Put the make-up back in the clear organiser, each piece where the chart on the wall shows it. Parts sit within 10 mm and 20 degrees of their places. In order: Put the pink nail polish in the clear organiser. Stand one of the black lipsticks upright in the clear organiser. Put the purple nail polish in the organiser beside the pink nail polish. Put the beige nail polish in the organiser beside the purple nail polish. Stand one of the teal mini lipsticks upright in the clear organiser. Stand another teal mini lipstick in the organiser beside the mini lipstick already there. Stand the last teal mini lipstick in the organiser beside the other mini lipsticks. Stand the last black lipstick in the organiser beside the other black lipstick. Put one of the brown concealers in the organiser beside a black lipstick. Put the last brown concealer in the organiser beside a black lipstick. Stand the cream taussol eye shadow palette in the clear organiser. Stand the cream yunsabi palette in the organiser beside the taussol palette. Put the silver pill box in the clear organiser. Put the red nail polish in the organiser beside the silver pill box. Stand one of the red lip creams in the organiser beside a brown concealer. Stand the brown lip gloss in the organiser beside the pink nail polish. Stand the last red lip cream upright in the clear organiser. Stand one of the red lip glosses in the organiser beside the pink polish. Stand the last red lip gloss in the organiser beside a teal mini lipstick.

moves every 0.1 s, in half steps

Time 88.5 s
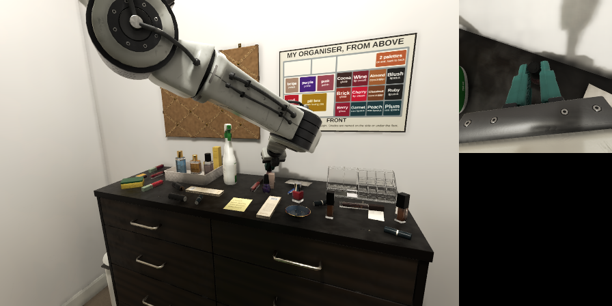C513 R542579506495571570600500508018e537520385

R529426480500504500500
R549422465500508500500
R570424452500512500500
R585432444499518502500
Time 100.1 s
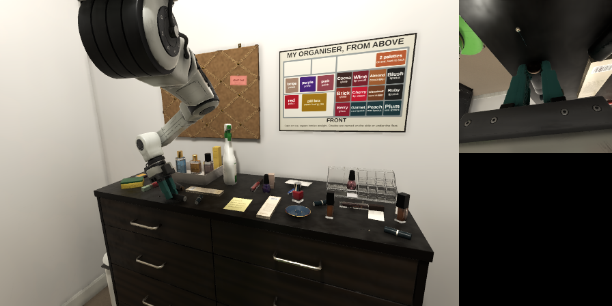C513 R439592462538590478548501587022e477499433

hold
R500500500500500500500
hold
hold
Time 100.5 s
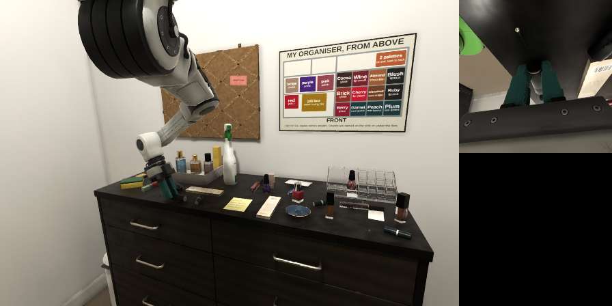C513 R440592462538590479548500587022e477499433

R504474495502502501500
R511450490503506503500
R537438486506520511500
R564440480511536518500
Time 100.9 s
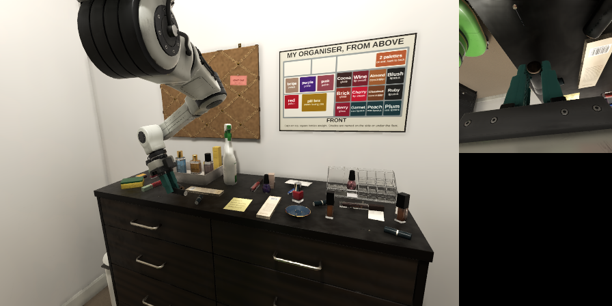C513 R441586460535591479551500586022e486493433

R585442481517548521500
R595448484521554522500
R603456490525556522500
R609460492529556519500
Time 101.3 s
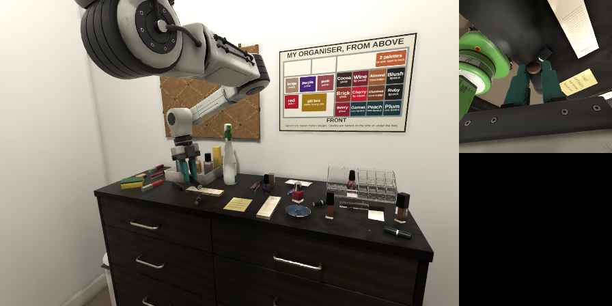C513 R462573457510598486581500558022e518485419

R611462493530554516500
R612464496531554514500
R615468497531556510500
R617468498532556506500e578486386
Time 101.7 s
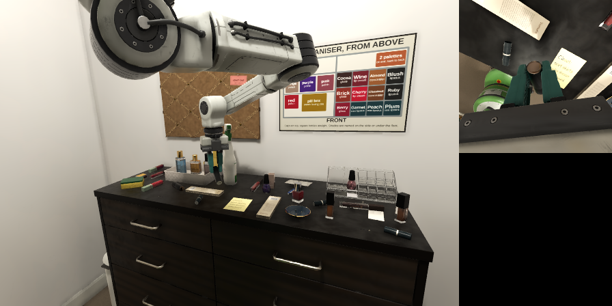C513 R486566456498600508598500521022e542480396

R619468499534554502500
R621470500533552500500
R622472498533552495500
R624474497532554492500
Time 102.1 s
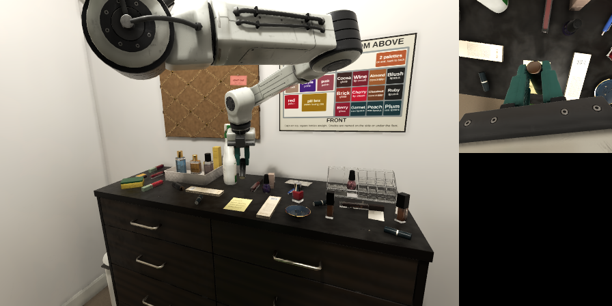C513 R512559456506595531598500481022e553477373

R626472498529552489500
R626472498528552486500
R627474496527552484500
R629476492526550481500
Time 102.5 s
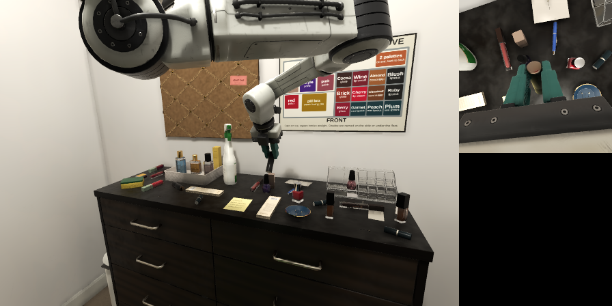C513 R536554456525586543586500449022e556476359

R629476492522548479500
R629476492521548479500
R629478490520548476500
R630480489516546474500
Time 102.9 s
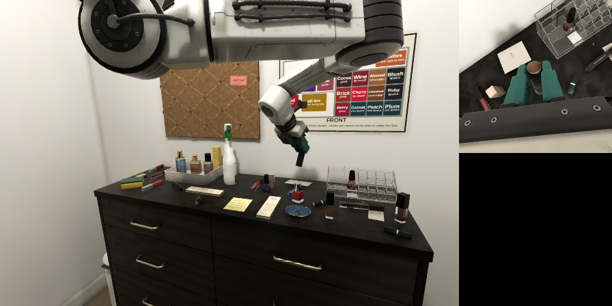C513 R567549454556571542560501420022e557478355

R628482488513546475500e498510519
R626484489511544476500e498506530
R626486489509540475500
R627488487506538476500
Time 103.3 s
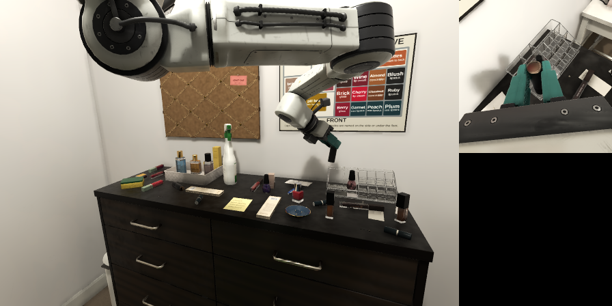C513 R595545452578556526532501405022e557481359

R624494488503534479500
R621500489501528483500e489500554
R620508491501520487500e484484565
R617510494500514489500e482502560
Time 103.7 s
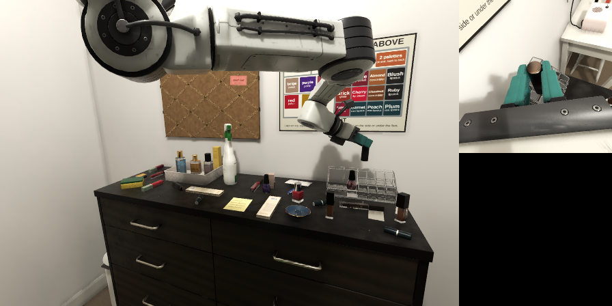C513 R621546449589545510511500401022e554482370

R604524494500508496500e481522553
R583540496e479532552
R555538501
R526536501
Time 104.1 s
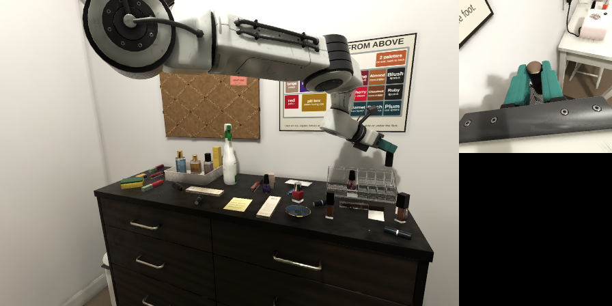C513 R639551448590544506507500400022e550488380

R508524501
hold
hold
hold
hold
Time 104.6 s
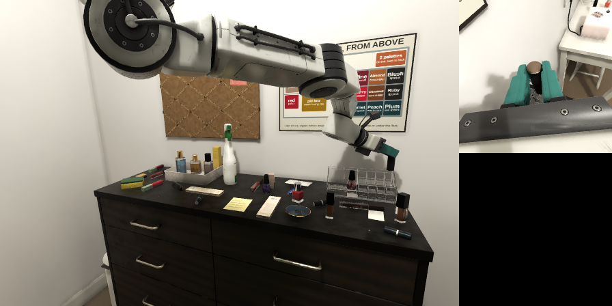C513 R641555448590544507508500400022e549490382

R500500500
R500506500
R498516499
R497526501
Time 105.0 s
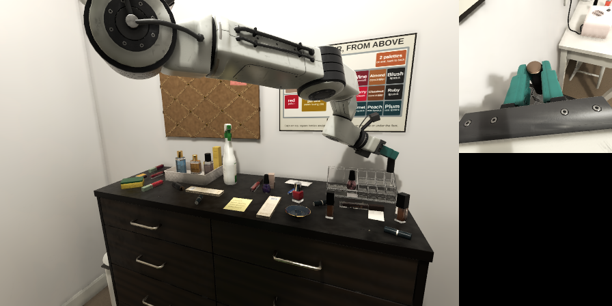C513 R641557448590544507508500400022e548491382

R497536501e487518525
R500540500e483522532
R500540500
R500532500500500500500
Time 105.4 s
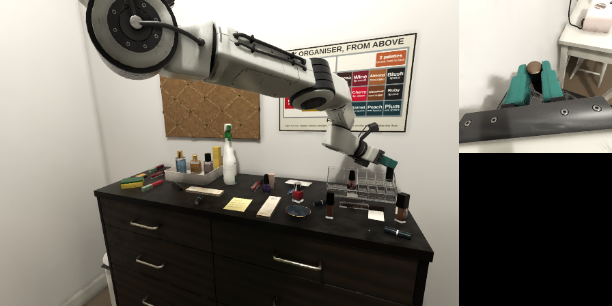C513 R641565448590544507508500400022e545496387

R500520500
R498512499
R498506499
R500502500500500500518
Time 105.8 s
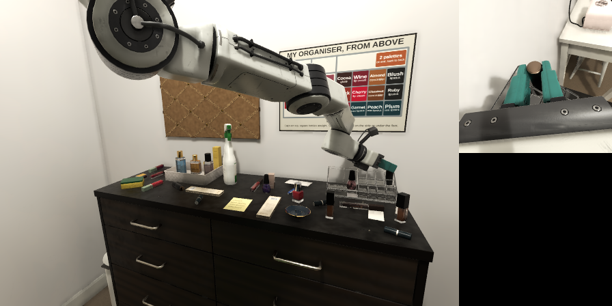C513 R641568448590544507508500400022e543499389

hold
hold
R500500500
hold
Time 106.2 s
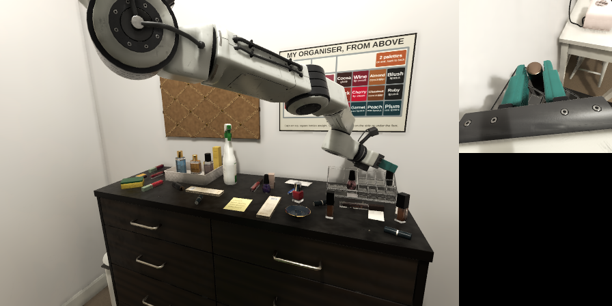C513 R641569448590544507508500400026e543499389

hold
hold
hold
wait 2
R477488498
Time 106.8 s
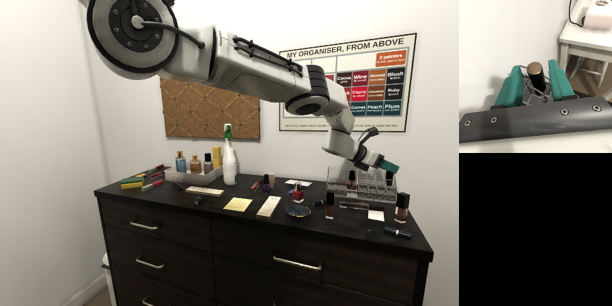C513 R641569448590544507508500400040e543499389

R452478498
R438470496
R427472502499496502500
R406474510499482513500e527428455
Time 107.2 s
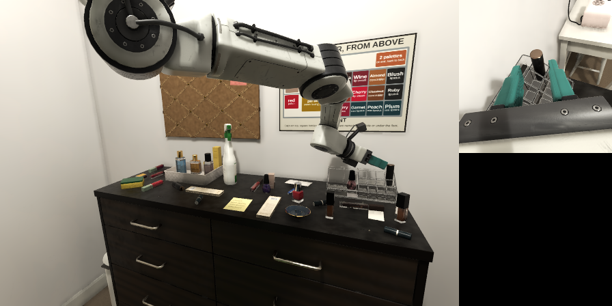C513 R628564448589544508509500400040e549489381

R388474515496468523500e527416444
R379476516491458529500e524418443
R379482520490452531500e516428446
R394484520490456526500
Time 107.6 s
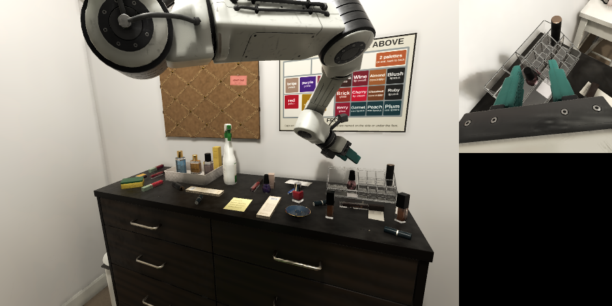C513 R604559452574560529537500407040e554472369

R415490514490466522500
R452494509494480513500
R483498503
hold
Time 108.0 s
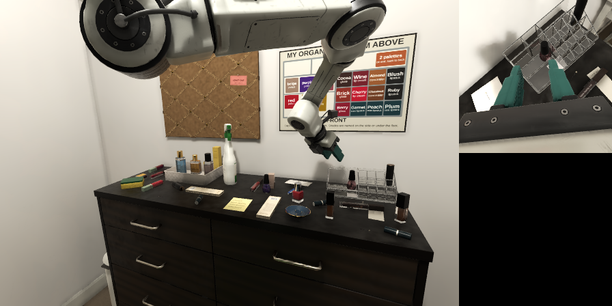C513 R592558454563568537551500414040e554467366

hold
R500498500
B501497502
B502489506
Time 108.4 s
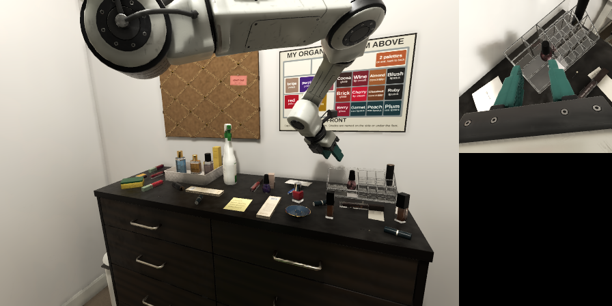C513 R592558454563568538551500414040e555467366

B505478512
B508467518
B510458523
B512451528
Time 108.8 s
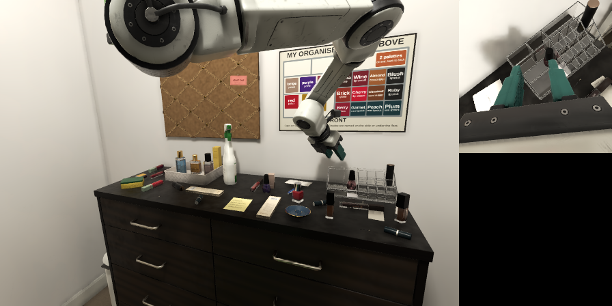C513 R596558458560568541557500418040e563467367

B514445531
B515441533
B515439534
B514440534
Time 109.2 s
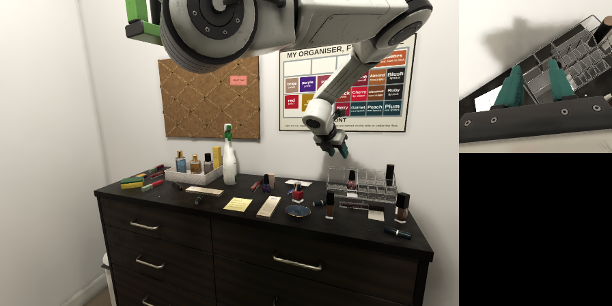C513 R601558463556568547564500423040e577467370

B514444532
B513449528
B510456524
B508465519
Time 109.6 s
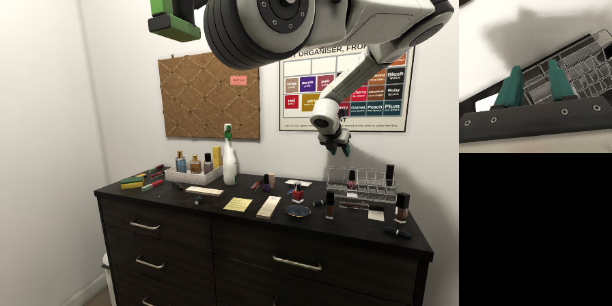C513 R605558469552568552571500429040e590467374

B506476514
B503488507
hold
hold
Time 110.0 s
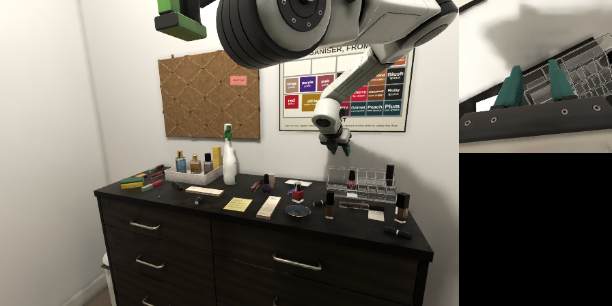C513 R606558471550568553572500431040e593467376

hold
hold
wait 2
R467496496493488505500
R430492493487474510500
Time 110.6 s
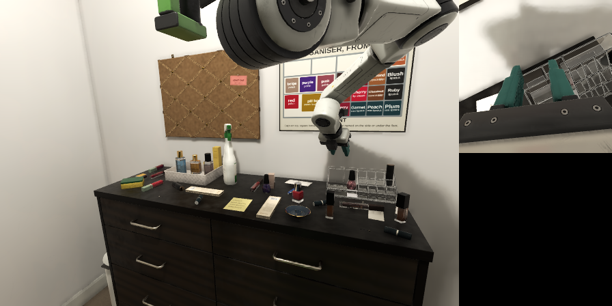C513 R604558470548570553575500433040e593466375

R401488490480464515500
R385490487476460516500e489456504
R378490487476456516500e484462513
R375492487476456514500
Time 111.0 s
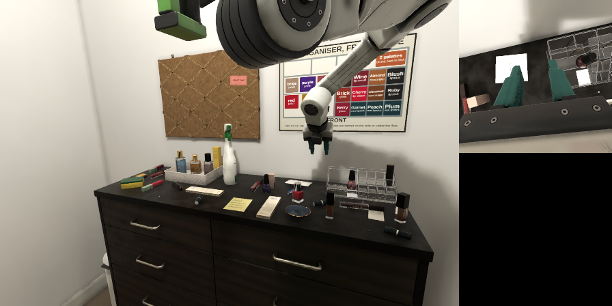C513 R581555468525582551590500457040e591458376

R377494485474458509500
R375496487474460509500
R377500488474462507500
R382504488475462505500
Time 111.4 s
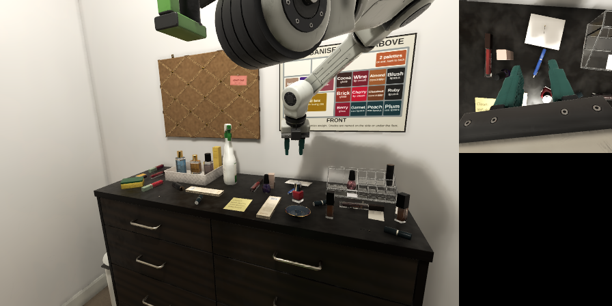C513 R555554465506592539599500485040e587456382

R391508490479466503500
R407516493482474500500
R432522498487482500500
R456526500492488501500
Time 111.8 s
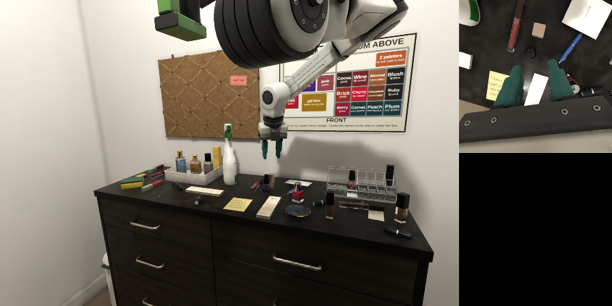C513 R535558463499596527600500506040e581460391

R482518500
hold
hold
hold
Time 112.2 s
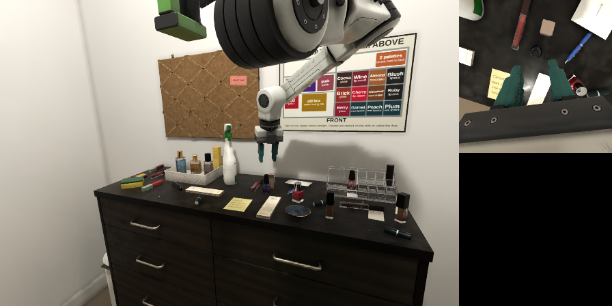C513 R533560464498597526600500508040e580462393

R499528507
R497556513
R497576516
R499576517500500500460
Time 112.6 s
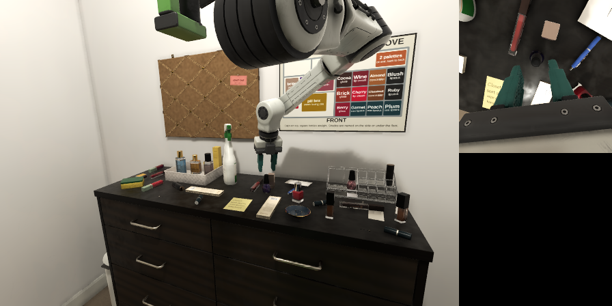C513 R532572466498597525600500508040e578470396

R500564513
R499544510
R499522504
hold
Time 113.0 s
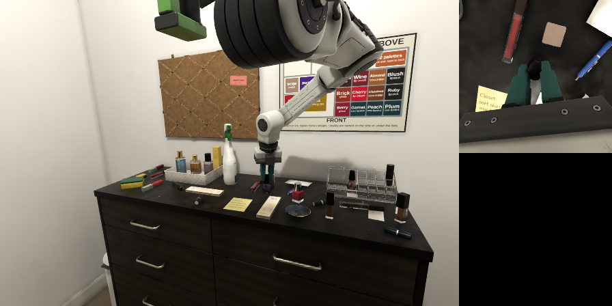C513 R532580468498597525600500508019e576478399

hold
hold
R500500500
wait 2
R503474497
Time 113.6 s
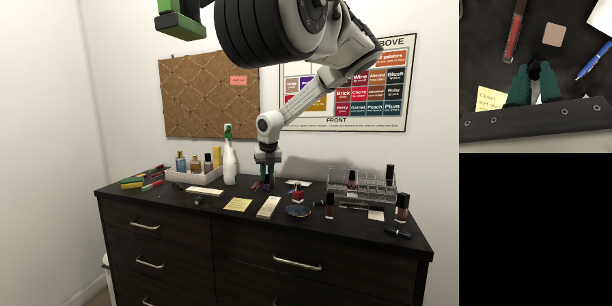C513 R532580468498597525600500508018e576478399

R511448496500502500500
R535426495500510500500
R562422492500518500500
R589426491500524500500
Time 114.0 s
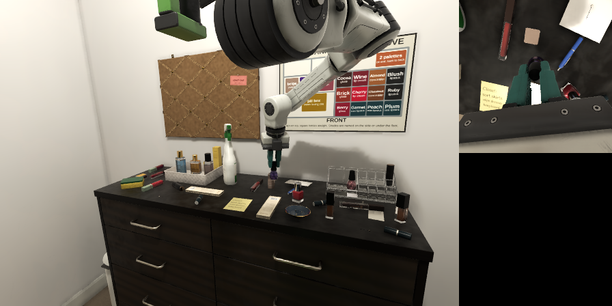C513 R542565467500597526600500499018e580468394

R604438491500528500500
R613448493500530500500
R616458493500530500500e530474452
R621466492500528500500
